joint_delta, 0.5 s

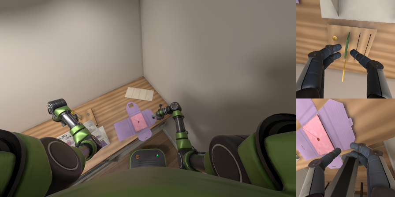R joints 3 -4 91 59 -92 81, 434 -95 907, 3 33 -94, 8 -94 -32, 22, tips 0 -20 146, 12 19 147, -12 19 147. L joints 43 16 89 -32 -95 -109, 408 588 994, 6 -10 -99, -49 86 -12, 22, tips 0 20 145, 12 -19 146, -12 -19 146. Torso joints 785. Base. Camera 102 -2 1776, 53 -3 -85, -6 -100 0

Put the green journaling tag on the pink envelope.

R500500500500500500501t500500500i500500500m500500500 L500499495500506504491t500496500i500505500m500506500
